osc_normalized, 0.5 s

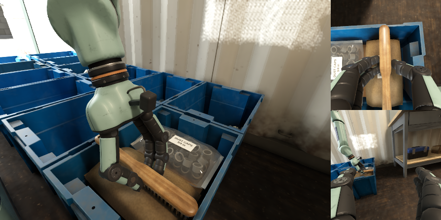R 635 -57 515, 17 98 -11, 96 -19 -19, 152, tips 0 -92 177, 15 90 178, -15 90 178. L 435 428 315, 36 1 -93, 2 -100 0, 23, tips 0 23 176, 15 -24 178, -15 -22 178. Camera 591 273 567, -52 72 -47, 80 60 4

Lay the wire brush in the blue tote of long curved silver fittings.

[0.000, 0.000, 0.000, 0.000, 0.000, 0.000, -1.00, 0.000, 0.000, 0.000, 0.000, 0.000, 0.000, 0.000, 0.000, 0.000, -0.036, 0.043, 0.344, 0.001, -0.001, 0.041, 0.89, 0.000, 0.000, 0.000, 0.000, 0.000, 0.000, 0.000, 0.000, 0.000]
